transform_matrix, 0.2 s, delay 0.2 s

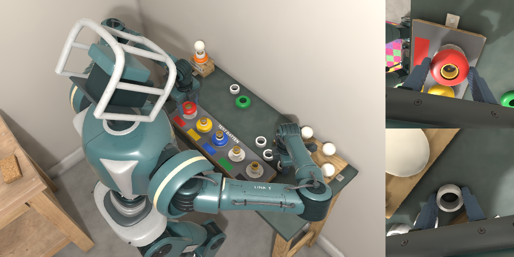R 446 -233 15, 0 0 -100, -57 -82 0, 40. L 347 185 75, 0 0 -100, 100 0 0, 63. Base. Camera -130 -609 1195, 30 50 -81, 76 -64 -11
right matrix: 0.821 -0.571 0.001 0.446 -0.571 -0.821 -0.003 -0.233 0.002 0.002 -1.000 0.015; gripper: 0.040
left matrix: -0.001 1.000 0.002 0.347 1.000 0.001 0.000 0.185 0.000 0.002 -1.000 0.075; gripper: 0.063
base: 0.000 0.000 0.000

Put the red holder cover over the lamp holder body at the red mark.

right matrix: 0.821 -0.571 0.003 0.446 -0.570 -0.821 -0.002 -0.232 0.003 0.001 -1.000 0.015; gripper: 0.030
left matrix: -0.002 1.000 0.005 0.348 1.000 0.002 -0.001 0.185 -0.001 0.005 -1.000 0.065; gripper: 0.055
